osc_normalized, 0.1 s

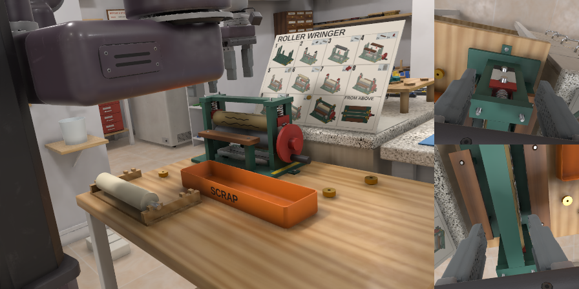R 519 62 248, 0 0 -100, -99 17 0, 50. L 549 228 200, -1 0 -100, 99 -17 -1, 70. Base. Camera -281 -523 324, 73 63 -26, 63 -77 -10

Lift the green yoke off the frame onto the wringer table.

[0.000, 0.000, 0.000, 0.000, 0.000, 0.000, -0.06, 0.001, 0.001, 0.005, 0.000, 0.000, 0.000, -0.50, 0.000, 0.000, 0.000]
